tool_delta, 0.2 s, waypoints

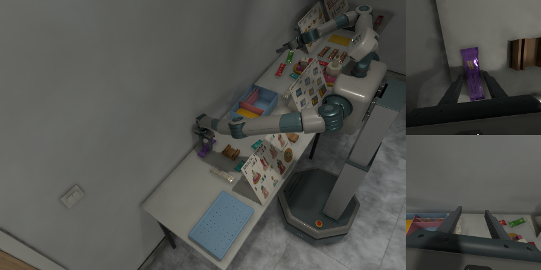R 425 1175 1727, -55 64 54, 71 1 71, 70. L -133 1537 1194, 0 100 0, 82 -1 -58, 62. Base. Camera 1560, -8 76 64, 99 10 0

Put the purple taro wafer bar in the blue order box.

R500500500 L500500507501499500500 B500500500
